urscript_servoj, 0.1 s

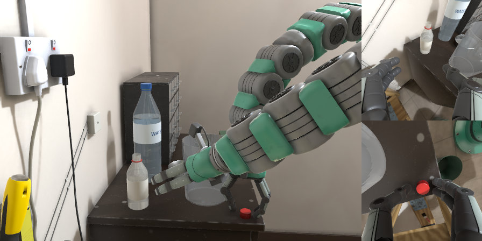R joints 0 20 -13 15 15 20 -137, 709 -36 21, 0 0 -100, -88 48 0, 42, tips 0 -30 145, 12 29 146, -12 30 147. L joints 13 21 -7 14 80 16 -16, 893 37 145, 47 -69 -55, -83 -56 0, 88, tips 0 53 146, 12 -52 147, -12 -51 147. Camera 973 695 435, -13 -96 -23, -99 13 0
servoj([0.0057, 0.3497, -0.2209, 0.2595, 0.2554, 0.3415, -2.3893]) # right
rq_move(169) # right
set_thumb([0.000, -0.030, 0.145]) # right
set_index([0.012, 0.029, 0.146]) # right
set_middle([-0.012, 0.030, 0.147]) # right
servoj([0.2218, 0.3744, -0.1273, 0.2515, 1.3881, 0.2855, -0.2851]) # left
rq_move(78) # left
set_thumb([0.000, 0.053, 0.146]) # left
set_index([0.012, -0.052, 0.147]) # left
set_middle([-0.012, -0.051, 0.147]) # left

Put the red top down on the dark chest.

servoj([-0.0015, 0.3327, -0.2172, 0.2651, 0.2652, 0.3484, -2.3980]) # right
set_middle([-0.012, 0.029, 0.147]) # right
rq_move(76) # left
set_thumb([0.000, 0.054, 0.146]) # left
set_middle([-0.012, -0.052, 0.147]) # left
